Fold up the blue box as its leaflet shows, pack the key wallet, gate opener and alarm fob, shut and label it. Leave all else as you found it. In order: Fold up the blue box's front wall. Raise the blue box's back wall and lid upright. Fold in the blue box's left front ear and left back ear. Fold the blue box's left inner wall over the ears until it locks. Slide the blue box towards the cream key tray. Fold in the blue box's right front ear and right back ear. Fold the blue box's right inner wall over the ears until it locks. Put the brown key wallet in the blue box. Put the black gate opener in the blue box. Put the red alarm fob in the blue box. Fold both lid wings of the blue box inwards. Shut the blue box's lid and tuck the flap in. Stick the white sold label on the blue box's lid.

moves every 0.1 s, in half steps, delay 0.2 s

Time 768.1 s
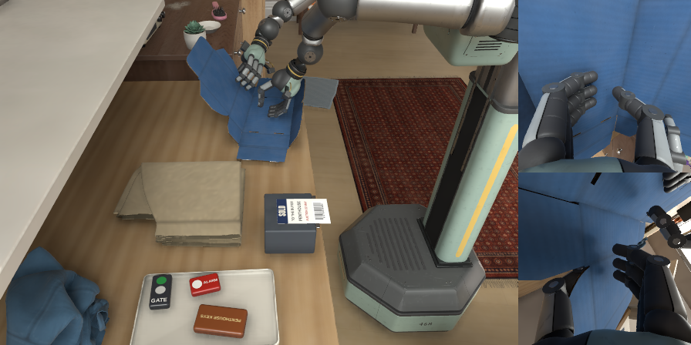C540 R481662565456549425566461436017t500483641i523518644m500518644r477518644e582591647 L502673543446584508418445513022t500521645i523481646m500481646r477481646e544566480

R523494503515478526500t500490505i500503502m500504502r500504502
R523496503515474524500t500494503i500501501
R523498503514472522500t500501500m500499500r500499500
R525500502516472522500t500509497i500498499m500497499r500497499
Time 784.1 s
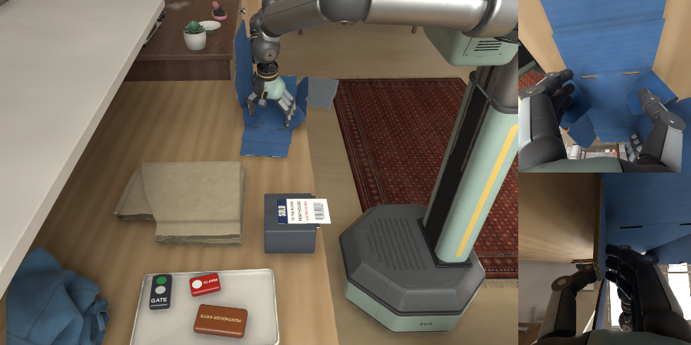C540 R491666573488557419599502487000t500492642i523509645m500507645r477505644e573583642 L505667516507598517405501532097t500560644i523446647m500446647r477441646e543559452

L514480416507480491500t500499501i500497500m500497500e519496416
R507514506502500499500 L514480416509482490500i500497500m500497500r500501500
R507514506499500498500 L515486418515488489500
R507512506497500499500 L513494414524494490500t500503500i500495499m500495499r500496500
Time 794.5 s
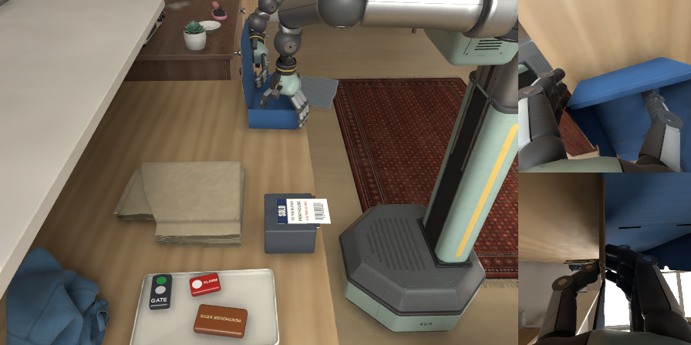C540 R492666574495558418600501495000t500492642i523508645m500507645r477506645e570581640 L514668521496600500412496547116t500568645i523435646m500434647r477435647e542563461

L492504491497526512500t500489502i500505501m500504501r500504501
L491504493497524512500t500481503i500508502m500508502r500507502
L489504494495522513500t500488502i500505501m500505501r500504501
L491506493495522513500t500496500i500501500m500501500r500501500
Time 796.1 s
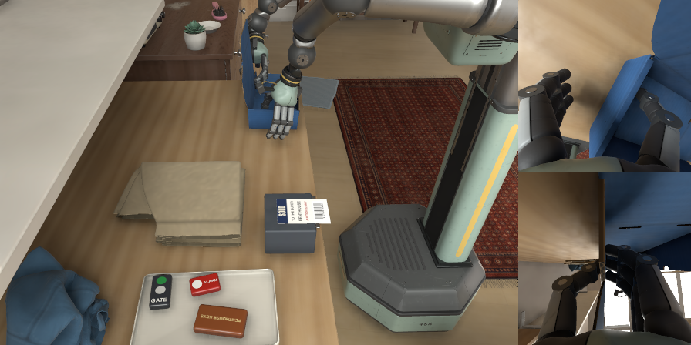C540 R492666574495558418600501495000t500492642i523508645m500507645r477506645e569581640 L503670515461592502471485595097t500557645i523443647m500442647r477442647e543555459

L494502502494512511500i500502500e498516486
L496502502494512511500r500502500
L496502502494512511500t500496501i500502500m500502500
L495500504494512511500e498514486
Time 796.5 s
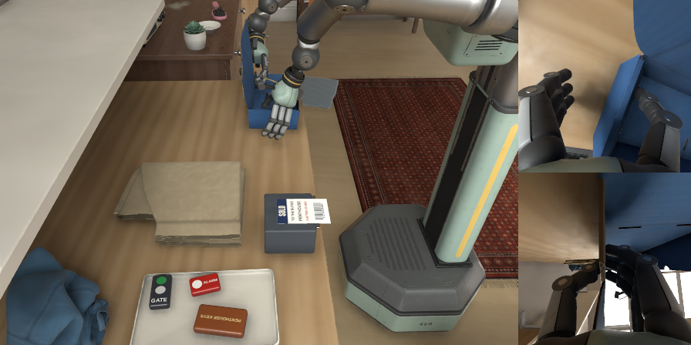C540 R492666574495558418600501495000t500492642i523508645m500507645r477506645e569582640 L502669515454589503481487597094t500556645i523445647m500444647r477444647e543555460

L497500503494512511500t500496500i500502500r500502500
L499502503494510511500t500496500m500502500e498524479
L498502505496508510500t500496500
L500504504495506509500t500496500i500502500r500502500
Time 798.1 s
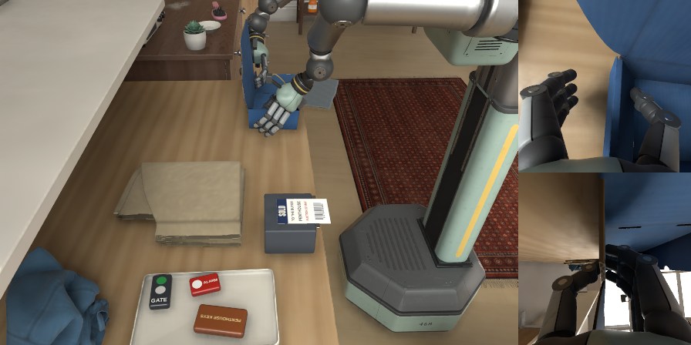C540 R492666574495558418600501495000t500492642i523508645m500507645r477506645e569582640 L499668518433574506505497600080t500548645i523452647m500450647r477450647e542562461

L502502506498502505500t500497501i500502500m500502500r500502500
L502502506498502505500t500497500i500502500m500502500r500502500
L504504505t500497500i500502500m500502500r500502500
L504504505499500503500t500497500i500502500m500502500r500502500e499512483
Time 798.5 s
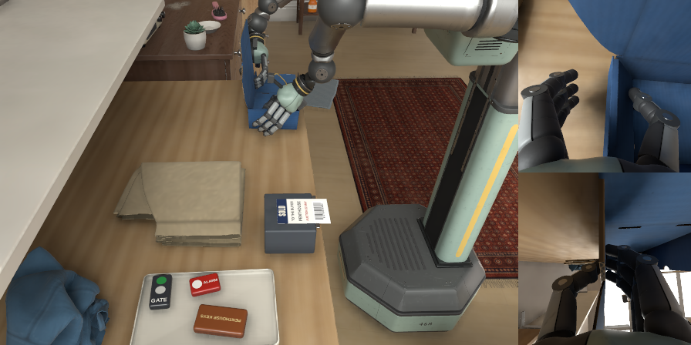C540 R492666574495558418600501495000t500492642i523508645m500507645r477506645e569582640 L499669518429570506507499600076t500546645i523454647m500452647r477452647e542564463

L504504505499500503500t500497500i500502500m500502500r500502500e500516478
L504504505499500503500t500495500i500503500m500504500r500504500
R507512501497500499500 L502504506499500503500i500503500
Lt500495500i500503500m500503500r500503500
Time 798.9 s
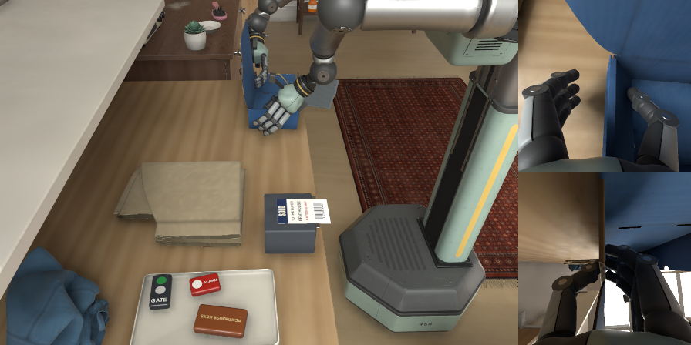C540 R492666574495558418600501495000t500492642i523508645m500507645r477506645e569581640 L499669519427568506508499600072t500544645i523456647m500454647r477454647e542566462

R508510503497498499500 L504504505t500495500i500504500m500503500r500503500
R508510503496498500500 L504506505499500503500t500495500i500504500m500504500r500504500
R507510501495500498500 Lt500495499m500504499r500504499
Lt500494499i500504499m500504499r500504499
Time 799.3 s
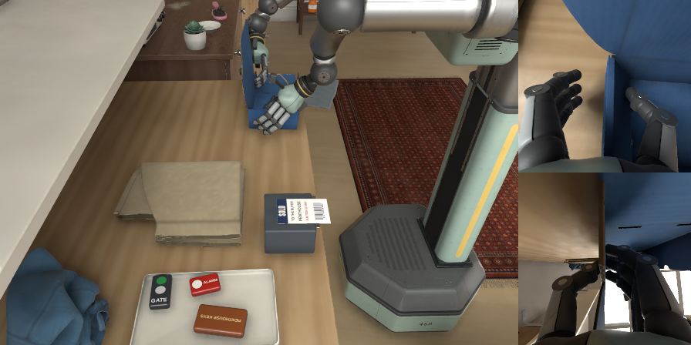C540 R492666574495556417600501495000t500492642i523508645m500507645r477506645e570583640 L499669520426567507508499600065t500541645i523459647m500458647r477458647e542567463

Lt500493499i500504499m500504499r500504499
Lt500492500i500505500m500504500r500504500
Lt500491499i500505500m500505500r500505500
Lt500490499i500505500m500505500r500505500
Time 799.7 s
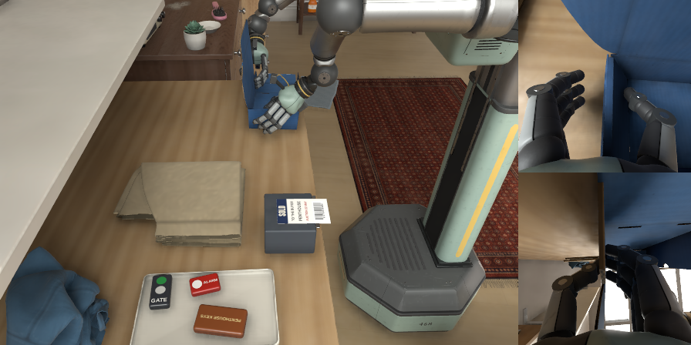C540 R492666574495554416600501495000t500492642i523508645m500507645r477506645e570583640 L499670520426567507508500600058t500538644i523463646m500462646r477462646e542568463

Lt500489499i500505500m500505500r500506500
Lt500488498i500506499m500506499r500506499
Lt500488497i500506499m500506499r500506499
L504502505502498499500t500487497i500506499m500507499r500506499
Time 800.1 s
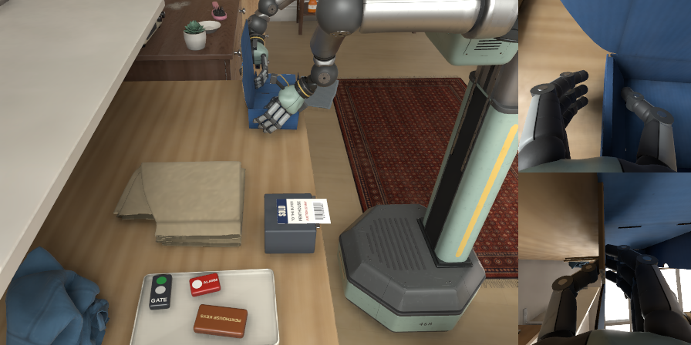C540 R492666574495554416600501495000t500492642i523508645m500507645r477506645e570583640 L499670520426567507509500600048t500533645i523468646m500467646r477467646e542568463

L506506508504498500500t500487497i500506500m500506500r500506500
L507506510t500487497i500506499m500506499r500506499
L506506508504500498500t500488497i500506499m500506499r500506499
L505504507506500499500t500488497i500506499m500506499r500506499
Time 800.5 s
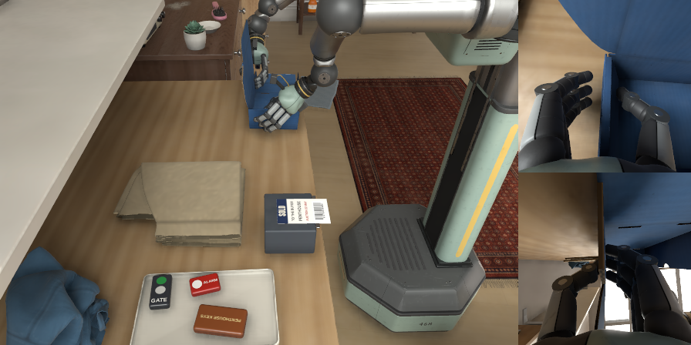C540 R492666574495554416600501495000t500492642i523508645m500507645r477506645e570583640 L499670521426567507508498600032t500525643i523475645m500475645r477474645e542568463

Rt500518490i500485492m500492497r500492496 L505502502506500499500t500489497i500506500m500506500r500506500
L506502498508500499500t500488497i500506500m500506500r500506500
L505500496508500499500t500488496i500506499m500505499r500506499
Lt500486495i500506499m500506499r500507499
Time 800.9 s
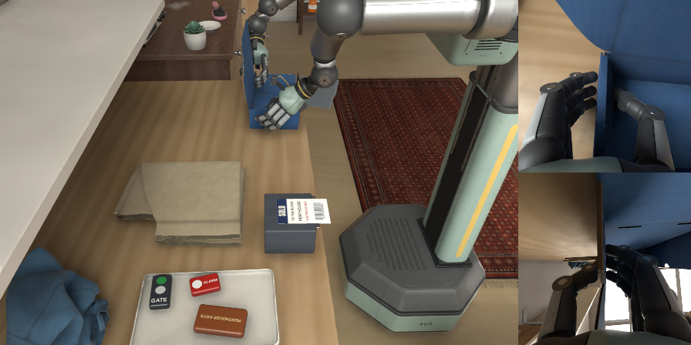C540 R492666573496554416600501495000t500492642i523508645m500507645r477506645e570583639 L500671522426567511508493599018t500517642i523483645m500482645r477481645e542568461

Lt500484494m500506499r500508498
L503502501500498500500t500483493i500506499m500506499r500508498
Lt500482492i500506498m500507498r500509497
Lt500481492i500507498m500508498r500510497
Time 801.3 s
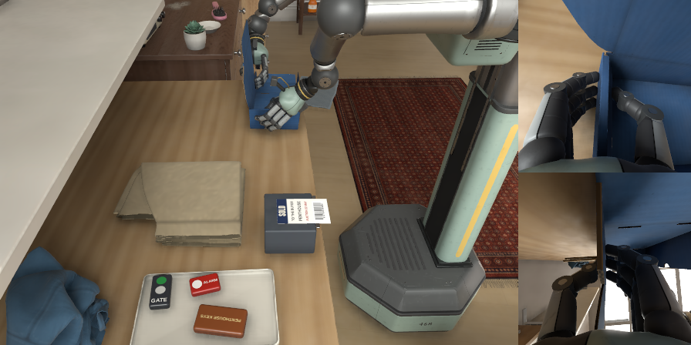C540 R492666573496554416600501495000t500492642i523508645m500507645r477506645e570583639 L500671522426567513508490599016t500517643i523485645m500483645r477482645e542568460

L504502498500500500500t500480491
Li500508497m500509497r500511496
Lt500479490
L503502501
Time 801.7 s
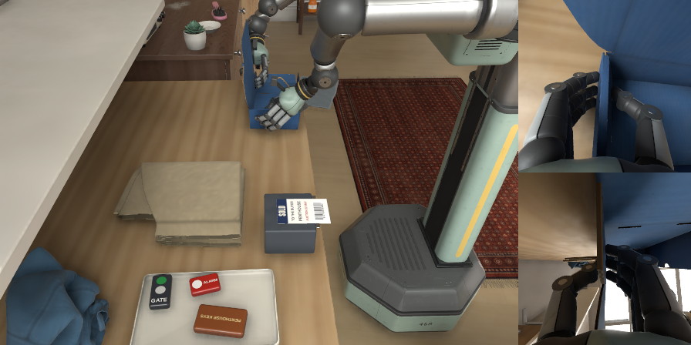C540 R492666573496554416600501495000t500492642i523508645m500507645r477506645e570583639 L500670522426566513508489599015t500516643i523485645m500484645r477482645e542568460

L503502501504500500500t500478489i500509497r500512496e500500474
L502502499511500500500e500500459
L502502499513500499500e502502454
L503502501513500499500
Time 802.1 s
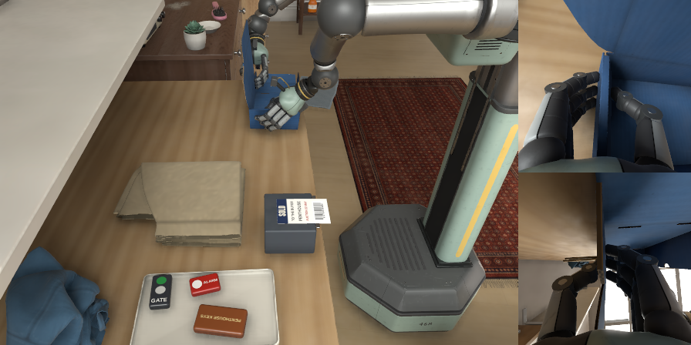C540 R492666573496554416600501495000t500492642i523508645m500507645r477506645e570583639 L500671522426566515508487599014t500516643i523486645m500484645r477482645e542568456

L503502501513500499500e502500460
L503502501513498499500t500479490m500509497r500514496e504508457
L503502503514498498500e502506460
L503502503514500498500e506502463
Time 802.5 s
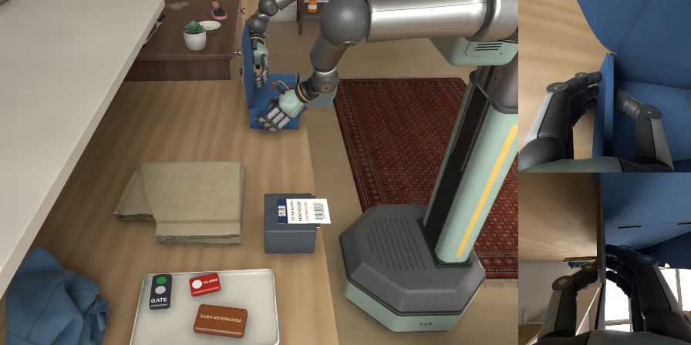C540 R492666573496554416600501495000t500492642i523508645m500507645r477506645e570583639 L500671521427565520508479598011t500514643i523488644m500485645r477483645e542569451

L503502503514500498500t500480490i500504499m500509497r500515495e507502465
L504500505515500500500r500516495e510506467
L504502505515500500500e506506467
Ri500486493r500491495 L502500506515500500500e507510466
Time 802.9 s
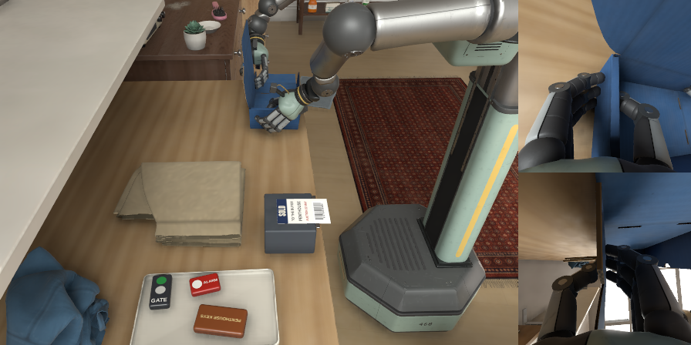C540 R492666573496554416600500495000t500492642i523508645m500507645r477506645e570583639 L500671521428564525507471595006t500511642i523492643m500487644r477483645e543571444

L502500506514498498500
L502500506514498498500e508514468
L502500506513498499500i500504498m500507498
L502500506509498501500
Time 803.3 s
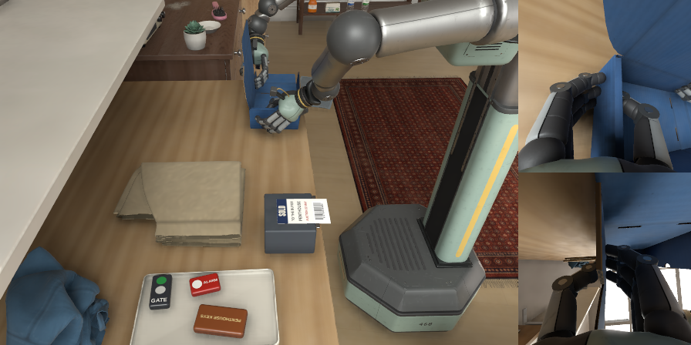C540 R492666573496554416600501495000t500492642i523508645m500507645r477506645e570583640 L500671521428562531507462592006t500512643i523493643m500488644r477482645e545572439

hold
hold
hold
L501500506496498502500e503514492
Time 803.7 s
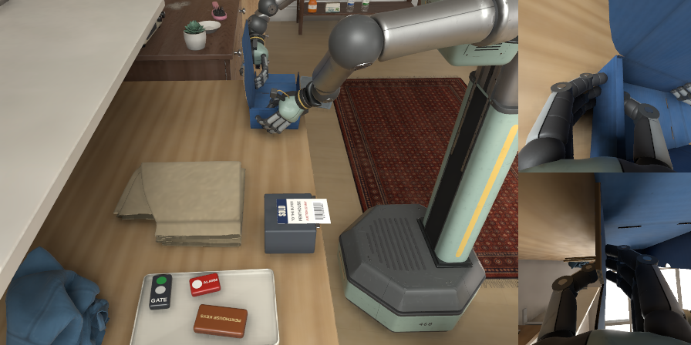C540 R492666574495554416600501495000t500492642i523508645m500507645r477506645e570583640 L500671521428561533508459591007t500512643i523495642m500488645r477481645e545573437

L501500508487498501500e505528491
L501500508483498501500e504528498
L501500506484498503500
L501500508484498503500
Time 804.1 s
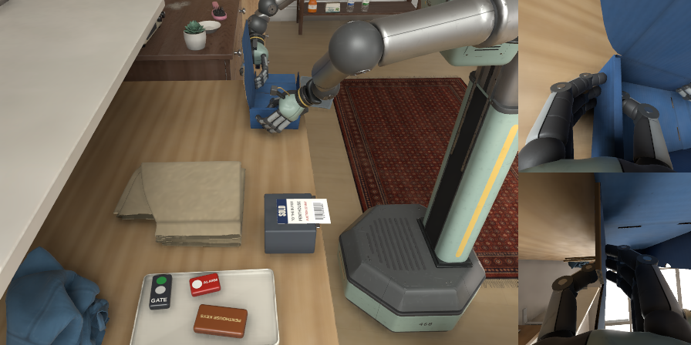C540 R492666574495554416600501495000t500492642i523508645m500507645r477506645e570583640 L500671521428563528508467594006t500511643i523494643m500488645r477483645e545576437

L501500508481498502500
L501500508481498502500
L503500507481498502500
L503500507480498500500i500508498
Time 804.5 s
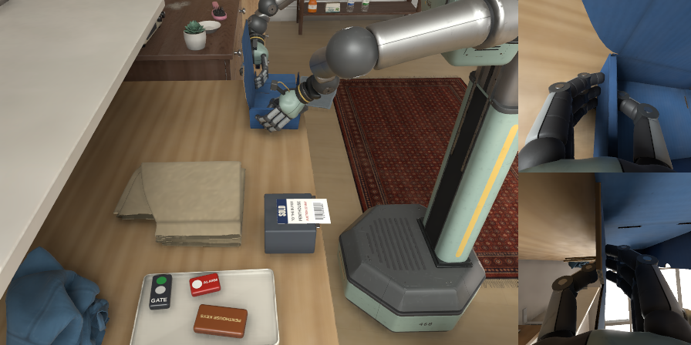C540 R492666574495554416600501495000t500492642i523508645m500507645r477506645e570583640 L500671521426565518508482598005t500510642i523491643m500488645r477485645e545581442

L505500507480500500500
L505500507487500501500
Li500511496m500508497r500511495
hold
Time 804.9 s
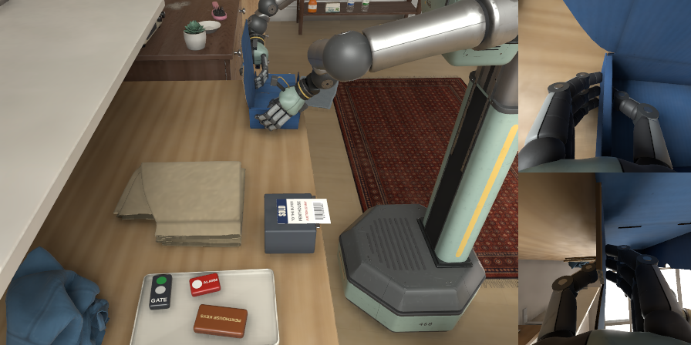C540 R492666574495554416600501495000t500492642i523508645m500507645r477506645e570583640 L500671521426566511508493599005t500510642i523489644m500488645r477487645e544585447

L504500505497500499500
hold
Ri500487494m500491496r500491496
Lt500484491m500507497r500510496
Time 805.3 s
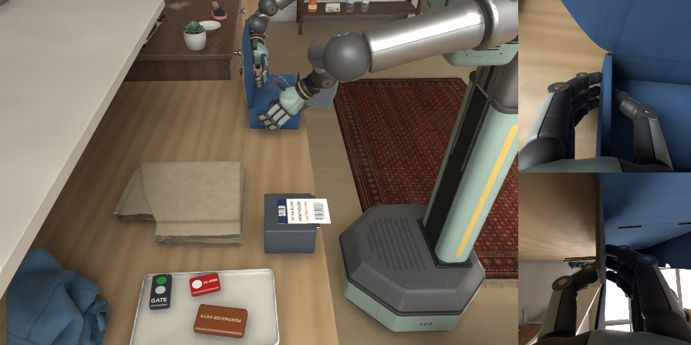C540 R492666574495554416600501495000t500492642i523508645m500507645r477506645e570583640 L500671521426566510508494600005t500510642i523489644m500488645r477487645e544585448

L504502505494500502500t500485492i500510496m500506498
L504504505490500507500t500486493r500509497
L504506505486500508500
L505506507487500510500t500487493r500508497
L505508507488500512500m500505498r500506497
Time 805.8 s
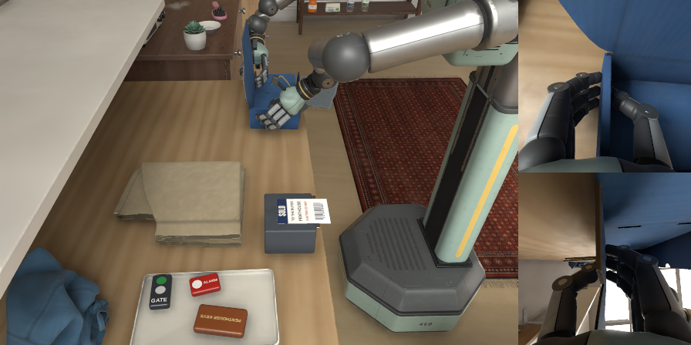C540 R492666574495554416600501495000t500492642i523508645m500507645r477506645e570583640 L500671522424565508508497600005t500510642i523489644m500488645r477487645e544587450

L505510507488498514500
L507510506489498515500t500485493i500513495m500506498r500506498
L508512508491498519500i500508498m500507498
hold
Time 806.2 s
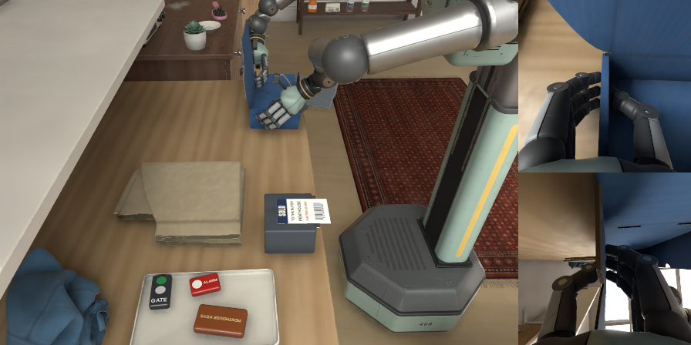C540 R492666574495554416600501495000t500492642i523508645m500507645r477506645e570583640 L500670521423564504509505599005t500511642i523488645m500488645r477489644e545589453

L508512508494496518500
hold
hold
L508512508501496517500t500485493
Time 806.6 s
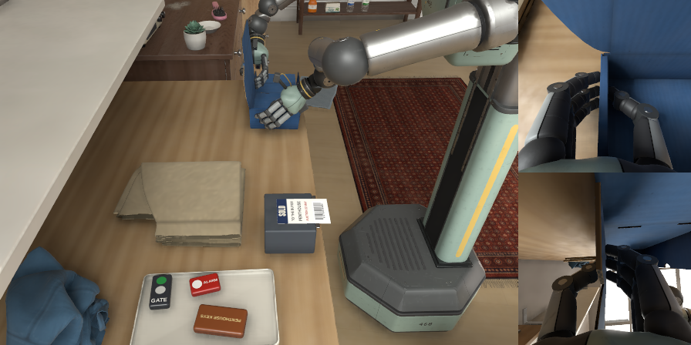C540 R492666574495554416600501495000t500492642i523508645m500507645r477506645e570583640 L500670521422563503510508599005t500511643i523487646m500489645r477490644e545591454

L509510507504494514500t500490495i500507498m500505498r500503499
L510508504505494513500t500497499i500502500m500502500r500501500
L510508504507494512500t500501500i500499500m500500499r500501500
L510508504507494510500m500499500r500500499
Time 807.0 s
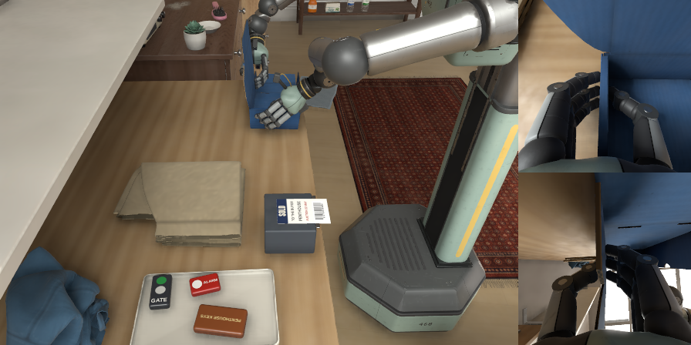C540 R492666574495554416600501495000t500492642i523508645m500507645r477506645e570583640 L500670521423563503509506599005t500511643i523487646m500488645r477490645e545590453

L513502505508496508500i500499500
L520484502503498497500t500500499i500498500m500499500r500500499
L526460500500498485500t500503500i500496500m500497500r500498500
R506508504500500500500 L527442497499498477500t500508500i500492500m500493500r500492500e494458481
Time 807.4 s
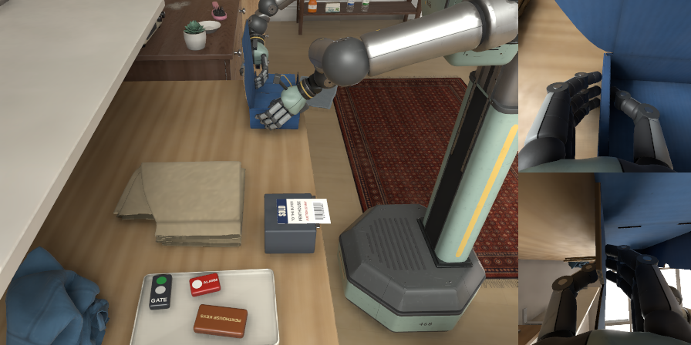C540 R492666574495554416600501495000t500492642i523508645m500507645r477506645e570583640 L501670521423564506507500600008t500513644i523486646m500487646r477488645e545590451

L525438493497498473500t500511501i500493501m500492501r500489502e489428485
L528448484495500474500t500511501m500493501r500492502e493424473
L527470477497500477500t500506501i500497501e498438460
L518498481498500486500e503468462
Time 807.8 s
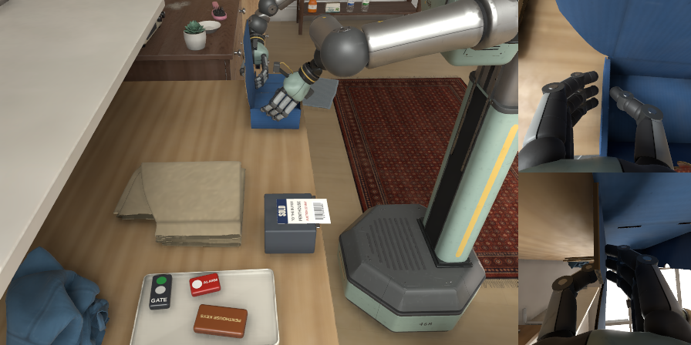C540 R492666574495554416600501495000t500492642i523508645m500507645r477506645e570583640 L505660520435576505506499600019t500519644i523480646m500482646r477482645e543581451

L509518492e505498472
L506526499498498496500e500504480
L505522502t500499500e502504484
L504526500e504510483
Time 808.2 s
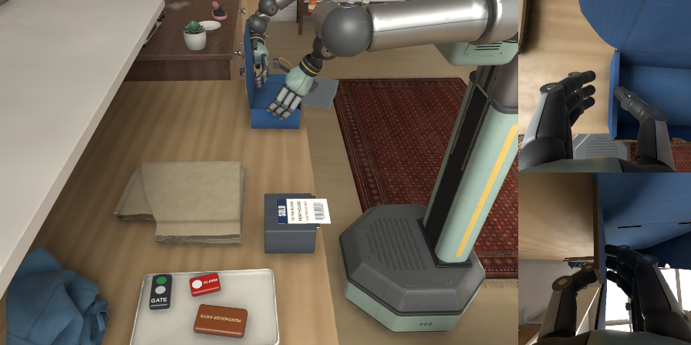C540 R492666574495554416600501495000t500492642i523508645m500507645r477506645e570583640 L509658516443582504506499600029t500525645i523478647m500478646r477478647e543572448

L504532498t500501501
hold
L505528496t500502502
Lt500501502
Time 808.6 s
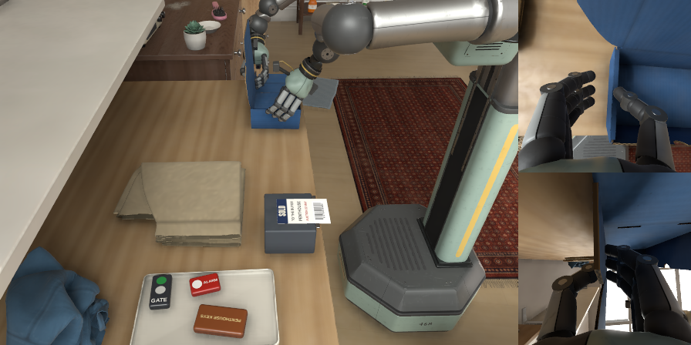C540 R493666574495554416600501495000t500492642i523508645m500507645r477506645e570583640 L509660517443582505506498600027t500523643i523478647m500478646r477478647e543572449

Rr500490495
L504500498t500495500
L507488506t500493500e502482495
L509476511498498501500t500492499e498462505
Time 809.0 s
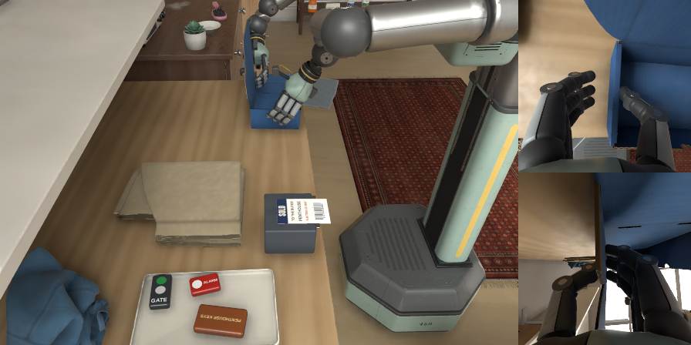C540 R492666574495554416600501495000t500492642i523508645m500507645r477506645e570583640 L509663516444583504506499600034t500530646i523478647m500478646r477478647e543573449

L508470503t500492499e500454496
L506476489t500493498e502458480
L503488488t500496499e503476472
Lt500501499
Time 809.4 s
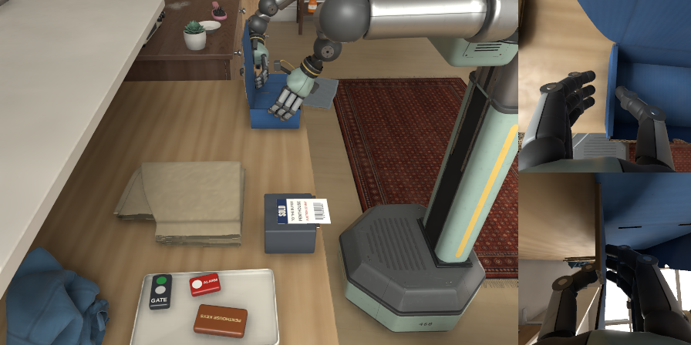C540 R492666574496554416600501495000t500492642i523508645m500507645r477506645e570583640 L510658516444582503505500600028t500523646i523478647m500478646r477478647e543562452

hold
L502500504t500503500
hold
L502510504
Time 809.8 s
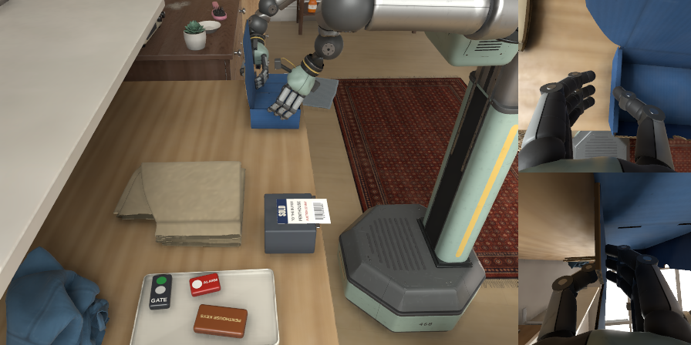C540 R492666574495554416600501495000t500492642i523508645m500507645r477506645e570583640 L510657515444583503505500600027t500523645i523478647m500478646r477478647e543561452

L502520504
L502522504
L503524503
L503530501t500502501
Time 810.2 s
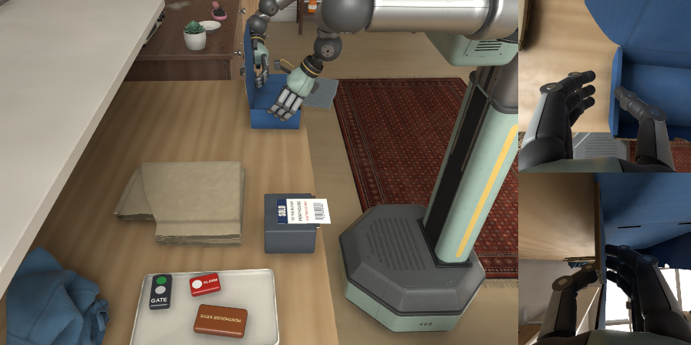C540 R492666574495554416600501495000t500492642i523508645m500507645r477506645e570583640 L510658515443582503505499600028t500523644i523478647m500478646r477478647e543562452

L504536498t500504502
hold
L503530497494500496500t500505503
Ri500488495 Lt500506504
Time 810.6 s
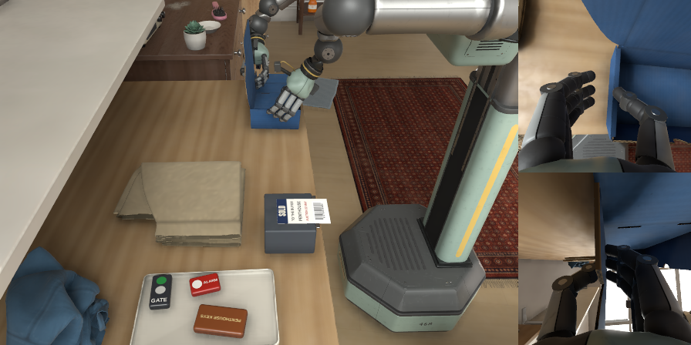C540 R493666574495554416600501495000t500492642i523508645m500507645r477506645e570583639 L509659516443582505505497600026t500521643i523478647m500478646r477478647e543564451

hold
L503526497t500507504
L504508498t500508504
L503492503t500508504
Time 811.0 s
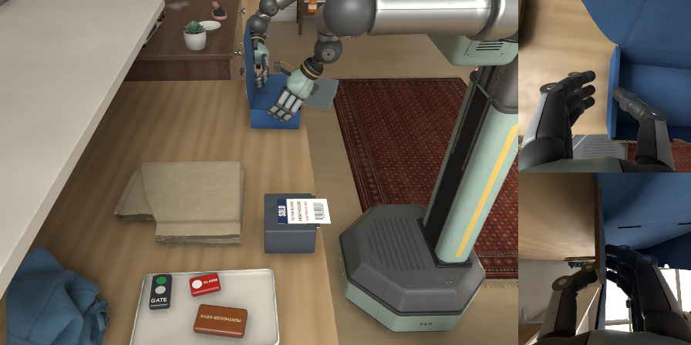C540 R493666574495554416600501495000t500492642i523508645m500507645r477506645e570584639 L509659516443582506505497600025t500521643i523478647m500478646r477478647e543564451

L500490520494500502500t500507503
L499500533498500510500t500505502
L496522532499500513500t500498499
L492544521500500515500t500494498i500501500m500501500r500501500
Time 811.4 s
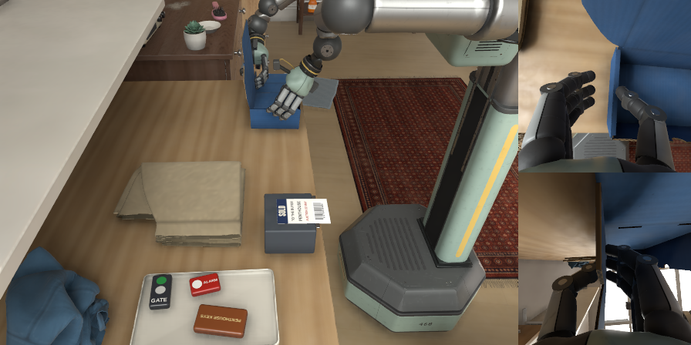C540 R492666574496554416600501495000t500492642i523508645m500507645r477506645e570583640 L509658516443582504505499600032t500528647i523478647m500478646r477478647e543563453

L488558512499500518500
L487562505501500517500
L493538503500500511500
L501512502
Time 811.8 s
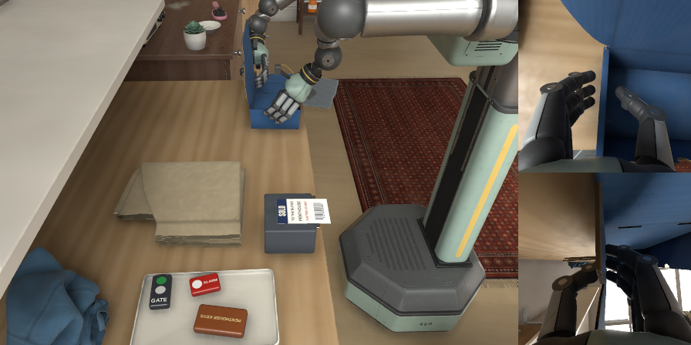C540 R492666574495554416600501495000t500492642i523508645m500507645r477506645e570583640 L506668521433574504506500600028t500524645i523478647m500479646r477478647e542573461

hold
Lt500498500i500502500m500501500r500502500
Lt500495500i500505500m500504500r500505500
L503502503500498500500t500493498i500503499m500503499r500503499
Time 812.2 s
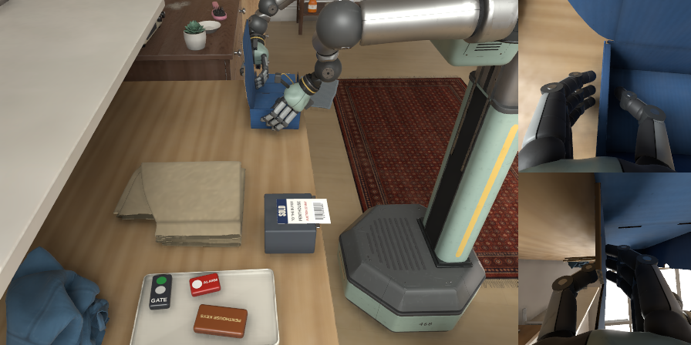C540 R492666574495554416600501495000t500492642i523508645m500507645r477506645e570583640 L505670521431572504506500600027t500523645i523479647m500479646r477479647e542574461

Lt500498500i500501500m500501500r500501500
L505502502500500500500t500498500i500502500m500502500r500501500
Lt500493497i500504499m500503499r500504499
Lt500499500i500501500m500500501r500501500
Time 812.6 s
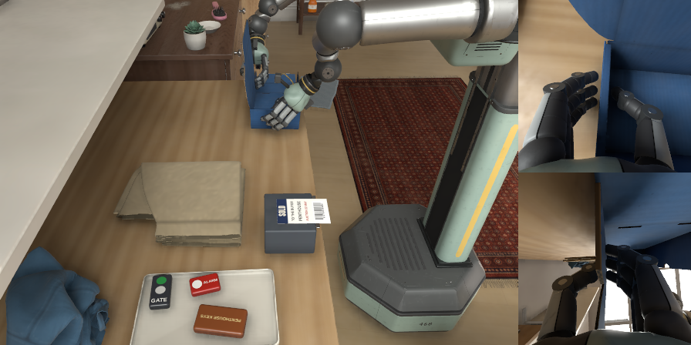C540 R492666574495554416600501495000t500492642i523508645m500507645r477506645e570583640 L505670521430572504505500600020t500519645i523482646m500482646r477482646e542574462

Lt500498500i500501500m500500501r500501500
Lt500494498i500503499m500503499r500503499
Lt500500501i500502500m500502500r500502500
Lt500499501i500503500m500505500r500504500
Lt500495498i500503499m500504499r500503499
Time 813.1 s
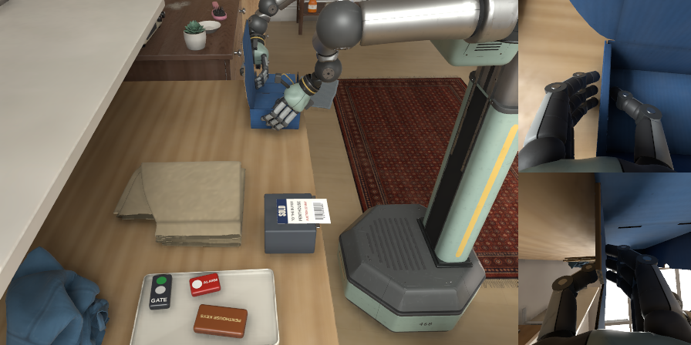C540 R492666574495554416600501495000t500492642i523508645m500507645r477506645e570583640 L505670521430572504506500600015t500515644i523484646m500483647r477484646e542574461

Lt500501501i500500501m500500501r500499501
Lt500501500m500499500r500499500
Lt500495498i500502499m500503499r500503499
Lt500488495i500507498m500507498r500507498
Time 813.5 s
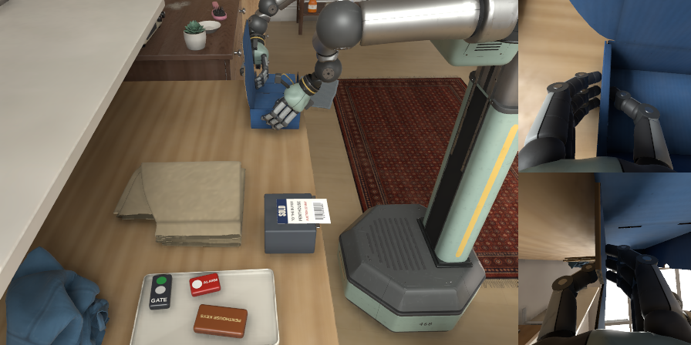C540 R492666574495554416600501495000t500492642i523508645m500507645r477506645e570583640 L505670521430572504505500600011t500514644i523486647m500486646r477486646e542574461

Lt500481491i500511496m500511496r500510496
Lt500479489i500511495m500512495r500511495
Lt500479489i500511495m500512495r500512495
L504502505496500500500i500511495
L504504505
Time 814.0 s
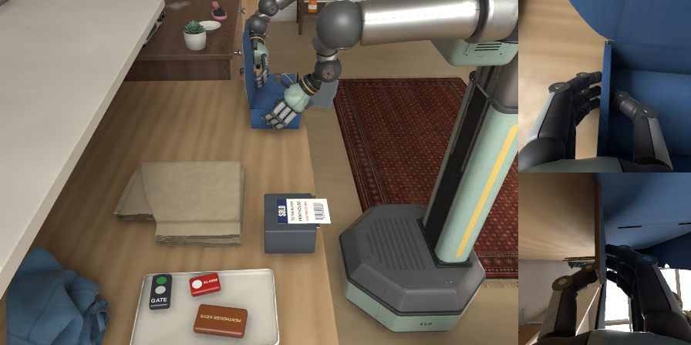C540 R492666574495554416600501495000t500492642i523508645m500507645r477506645e570583640 L505671521430572504505500600004t500510643i523489646m500489646r477489645e542574461

L504506505496500500500
L505506502496500500500
hold
hold
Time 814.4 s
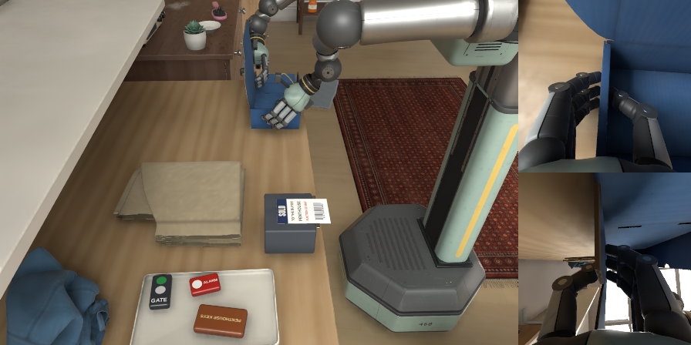C540 R492666574495554416600501495000t500492642i523508645m500507645r477506645e570583640 L505671521430572502506503600004t500510643i523488646m500489646r477489645e542575463

R501506491 L503502492500498500500
R494502476500498500500 L500500478
R487502455500496500500 L495498458497496499500
R483500440500494500500 L493498442
